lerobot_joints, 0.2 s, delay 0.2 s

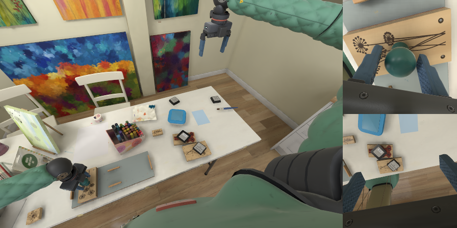R joints 107 71 -94 113 -81 98 -138, 672 -442 549, 0 0 -100, 0 -100 0, 110. L joints 50 70 -92 128 53 -69 128, 461 338 74, 0 0 -100, 89 -46 0, 52. Torso joints 817. Base. Camera 134 -28 833, 61 -23 -76, -35 -94 0
{"right_j1.pos": 106.6, "right_j2.pos": 71.3, "right_j3.pos": -94.4, "right_j4.pos": 112.6, "right_j5.pos": -80.9, "right_j6.pos": 98.2, "right_j7.pos": -138.2, "right_grip.pos": 100, "left_j1.pos": 49.9, "left_j2.pos": 70.5, "left_j3.pos": -91.7, "left_j4.pos": 128.2, "left_j5.pos": 52.6, "left_j6.pos": -68.7, "left_j7.pos": 127.8, "left_grip.pos": 47, "t1.pos": 816.9, "forward.pos": 0.0, "left.pos": 0.0, "turn_left.pos": 0.0}

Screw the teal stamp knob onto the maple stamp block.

{"right_j1.pos": 106.6, "right_j2.pos": 71.3, "right_j3.pos": -94.4, "right_j4.pos": 112.6, "right_j5.pos": -80.9, "right_j6.pos": 98.2, "right_j7.pos": -138.2, "right_grip.pos": 100, "left_j1.pos": 49.8, "left_j2.pos": 70.4, "left_j3.pos": -91.6, "left_j4.pos": 128.2, "left_j5.pos": 52.6, "left_j6.pos": -68.7, "left_j7.pos": 128.7, "left_grip.pos": 23, "t1.pos": 816.9, "forward.pos": 0.0, "left.pos": 0.0, "turn_left.pos": 0.0}
